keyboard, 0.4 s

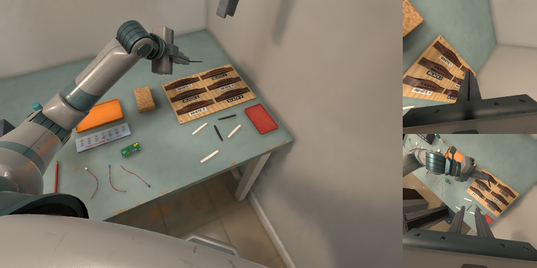R 61 267 537, -26 95 -17, 56 29 77, 30. L -59 492 636, 41 69 59, 5 -67 74, 2. Camera 634, 0 84 55, 100 0 0

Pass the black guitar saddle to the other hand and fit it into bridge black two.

R> d1 r1 L> d57 f35 w38 k21 q16 j1 x2
